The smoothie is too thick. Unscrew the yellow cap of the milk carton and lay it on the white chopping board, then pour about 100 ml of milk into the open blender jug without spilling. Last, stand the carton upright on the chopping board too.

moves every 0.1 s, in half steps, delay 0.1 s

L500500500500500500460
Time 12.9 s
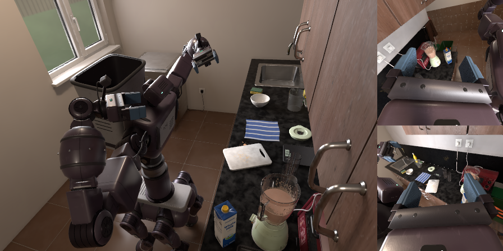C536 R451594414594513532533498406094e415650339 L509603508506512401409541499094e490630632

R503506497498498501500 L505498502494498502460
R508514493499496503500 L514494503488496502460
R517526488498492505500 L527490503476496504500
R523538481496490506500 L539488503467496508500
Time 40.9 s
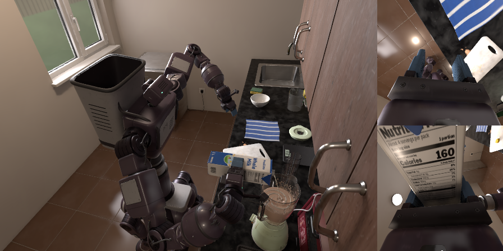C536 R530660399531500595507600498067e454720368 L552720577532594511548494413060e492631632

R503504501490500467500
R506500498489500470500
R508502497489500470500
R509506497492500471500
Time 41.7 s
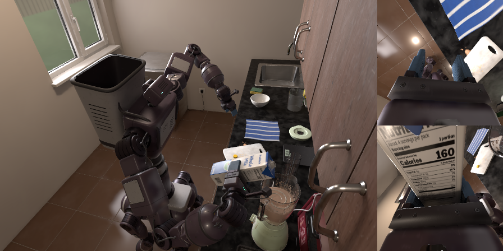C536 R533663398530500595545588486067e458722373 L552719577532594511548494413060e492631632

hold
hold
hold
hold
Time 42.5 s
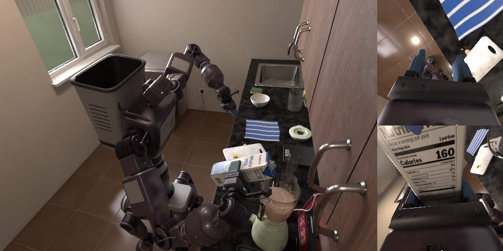C536 R533663398530500595545588486067e458722372 L552719577532594511548494413060e492631632

hold
hold
hold
hold
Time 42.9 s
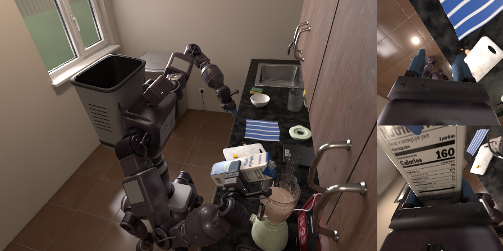C536 R533663398530500595545588486067e458722372 L552719577532594511548494413060e492631632

Re485490482
Re469476460
R498498501e458464447
Re458460447
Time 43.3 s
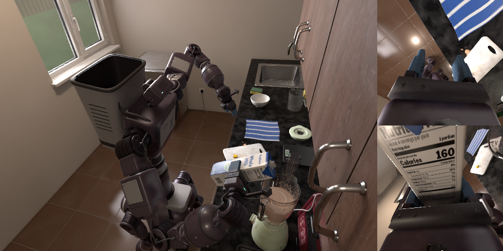C536 R533663398530500595545588486067e453718366 L552719577532594511548494413060e492631632

Re460456448
R500500500e462454452
Re464450453
Re467446456
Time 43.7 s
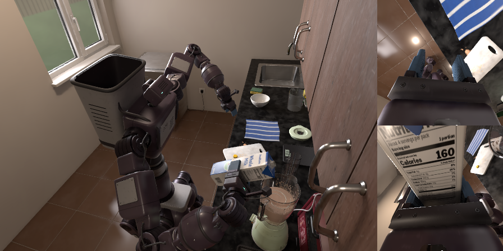C536 R533663398530500595545588486067e445709356 L552719577532594511548494412060e492631632

R500500500e471446460
Re472444463
Re475442466
Re478440470
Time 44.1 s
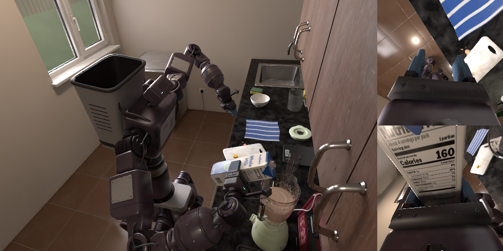C536 R533663398531500595545588486067e439697348 L552719577532594511548494412060e492631632

R500500500499500498500e486458479
R502502499498500494500e495482493
R504504499498500488500
R504504499495500481500
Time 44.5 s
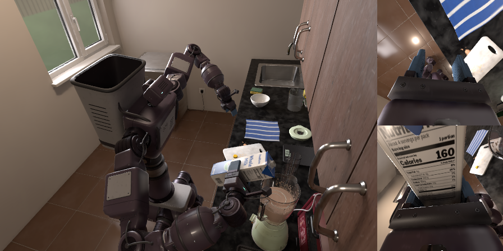C536 R533663398530500595548587485067e438693346 L552719577532594511548494412060e492630632

R504506499492500473500
R504506499490500467500
R500506500490500465500
R496504501489500464500
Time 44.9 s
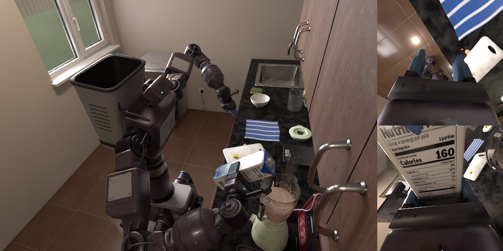C536 R534664398530500595564574480067e439697348 L552720577532594511548494413060e492631632

R492504503489500464500
R492506503489500464500
R489510510490500465500
R486514520490500465500
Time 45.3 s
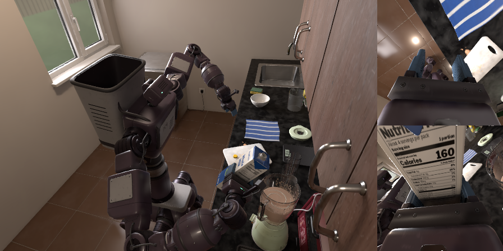C536 R532666398530500595581553474067e439702351 L552719577532594511548494413060e492631632

R483518540490500467500
R482520562491498469500
R479524584491498474500
R478526597491498476500
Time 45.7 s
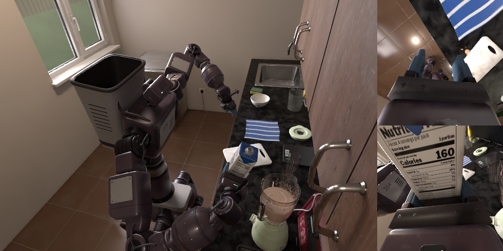C536 R529670408530500596591531472067e438710355 L552719577532594511548494413060e492631632

R482528604494498477500
R490530608494496479500
R499532609496496482500
R505534609495498487500
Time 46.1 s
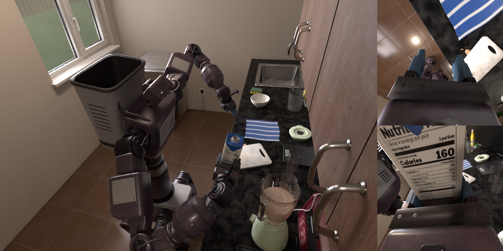C536 R526676430528500596595514473067e441717361 L552719577532594511548494413060e492631632

R511536607496498489500
R515536607496498489500
R523538604498498490500
R528540602498498494500
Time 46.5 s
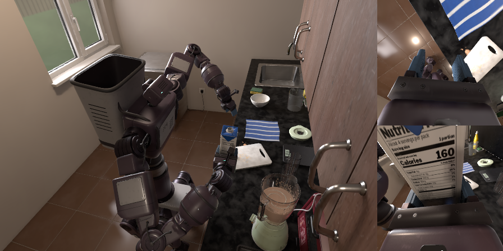C536 R528683452526500596596504474067e450723370 L552719577532594511548494413060e492631632

R535544598499498496500
R541544596
R545546594500498500500
R548546593
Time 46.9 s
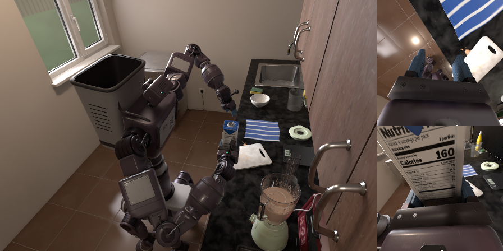C536 R536692472525499597597501475067e461728382 L552719577532594511548494413060e492631632

R552548592
R557548588498498501500
R561550582
R568552577
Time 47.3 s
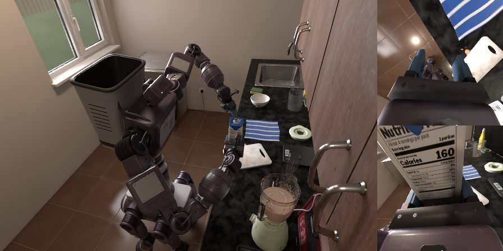C536 R546702490523500597597500477067e472730397 L552719577532594511548494413060e492631632

R572552576500500500500
R573552574
R569554569
R563556562499500503500
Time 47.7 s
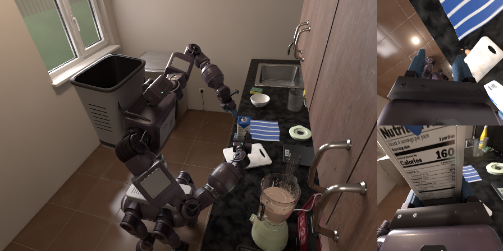C536 R560713506522499597597499478067e481731415 L552719577532594511548494413060e492631632

R550560550 L500500500
R534562535e519492546
R519562517501500502500e513494519
R508554505e510494503
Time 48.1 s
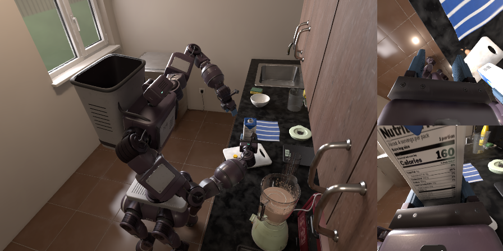C536 R569725515522500598598500478067e485729425 L552720577532594511548494413060e492631632

R502544499e504498499
R502530499e503496497
R502520499e503496497
R500512500e505496496
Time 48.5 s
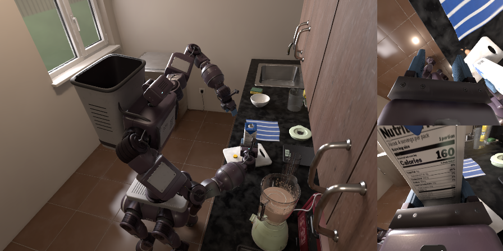C536 R570733515522500598598501478067e486728425 L552719577532594511548494413060e492631632

R499508498
R499508498500500500500
hold
hold
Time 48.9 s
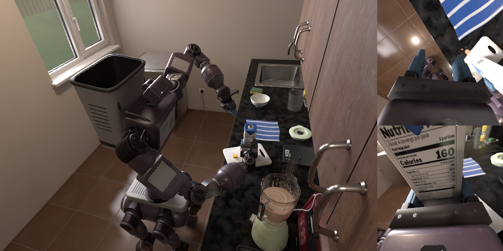C536 R570733515522500598598500478067e486728424 L552719577532594511548494413060e492631632

hold
R501508497499500503527
R501504497498500501500
R501500497
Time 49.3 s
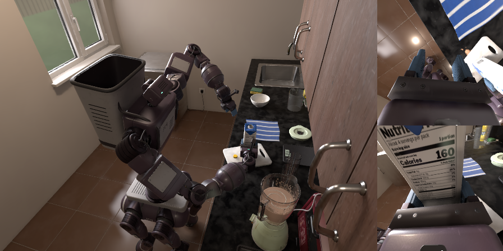C536 R570733516522500598598500478067e486728424 L552720577532594511548494413060e492631632

hold
hold
R497500492
R496500482
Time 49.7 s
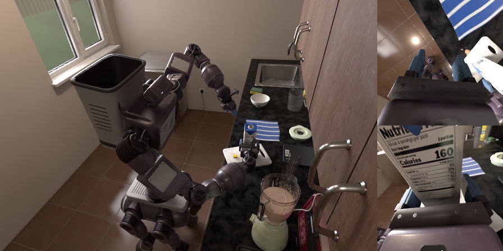C536 R570733515522500598598500478094e486728423 L552719577532594511548494412060e492631632

R491500463
R488498449
R484492433
R482484428
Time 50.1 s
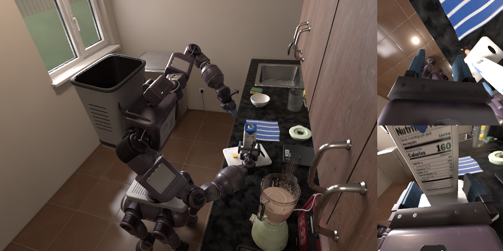C536 R568733507522500598598500478094e483729415 L552719577532594511548494413060e492631632

R483478430
R487474439
R491478457
R494486472
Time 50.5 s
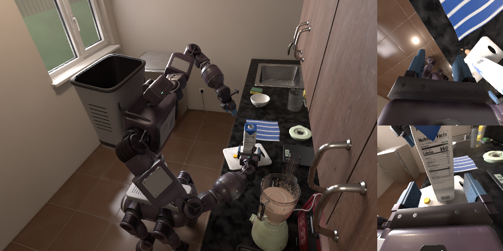C536 R565728493522500598598500478094e479729404 L552719577532594511548494413060e492631632

R495492487
hold
R500500500
hold
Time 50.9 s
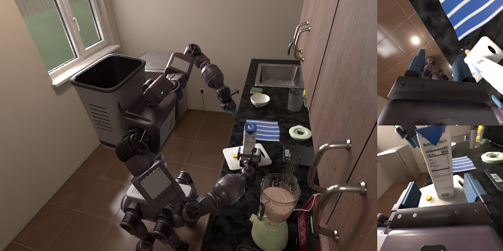C536 R564727491522500598598500478094e479728403 L552719577532594511548494413060e492631632

hold
hold
hold
hold
